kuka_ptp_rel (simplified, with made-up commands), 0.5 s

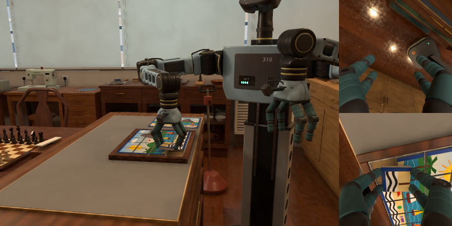R joints 81 54 -87 110 -97 88 -47, 449 -209 59, -1 -1 -100, 22 -98 1, 50, tips 19 -32 130, 19 34 131, -19 34 131, -19 -32 131. L joints 89 43 -75 92 -90 104 -77, 508 199 180, 0 0 -100, -59 -81 0, 75, tips 19 46 130, 19 -46 131, -19 -46 131, -19 46 131. Torso joints 707. Base. Camera 1269 332 397, -82 -53 -22, -54 84 -2

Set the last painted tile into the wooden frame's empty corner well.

R: PTP_REL {A1 -0.09, A2 -2.37, A3 0.02, A4 -0.71, A5 -0.01, A6 0.29, A7 -3.49}
R: GRIP(35.4)
L: GRIP(75.4)
